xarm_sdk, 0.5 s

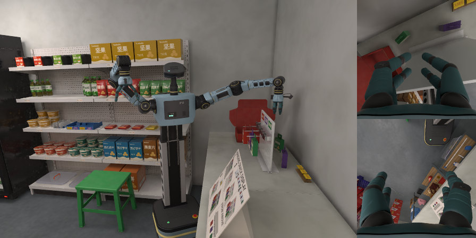R 303 -365 514, 0 0 -100, 0 100 0, 112, tips 19 -66 131, 19 66 131, -19 66 131, -19 -66 131. L 393 681 345, -6 9 -99, 67 -73 -10, 20, tips 19 18 131, 19 -18 131, -19 -18 131, -19 18 131. Base. Camera 1632 -410 701, -93 26 -25, 28 96 -4
right.set_servo_cartesian([303.1, -364.8, 513.8, 179.9, -0.1, -180.0])
right.set_gripper_position(850)
right.move_thumb(18.6, -65.9, 131.1)
right.move_index(18.6, 65.7, 131.2)
right.move_middle(-18.6, 65.7, 131.2)
right.move_ring(-18.6, -65.7, 131.2)
left.set_servo_cartesian([392.8, 680.5, 345.2, -174.0, -1.0, 42.3])
left.set_gripper_position(149)
left.move_thumb(18.5, 17.9, 130.9)
left.move_index(18.6, -17.8, 131.1)
left.move_middle(-18.6, -18.3, 130.7)
left.move_ring(-18.6, 18.2, 130.9)
base.move(0.0, 0.0, 0.0)

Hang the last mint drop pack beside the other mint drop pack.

right.set_servo_cartesian([302.9, -364.5, 513.9, 179.9, -0.2, -180.0])
left.set_servo_cartesian([340.8, 752.3, 254.5, -170.9, -0.3, 3.6])
left.move_index(18.6, -17.9, 131.0)
left.move_middle(-18.6, -18.4, 130.6)
base.move(0.0, 0.1, 0.0)
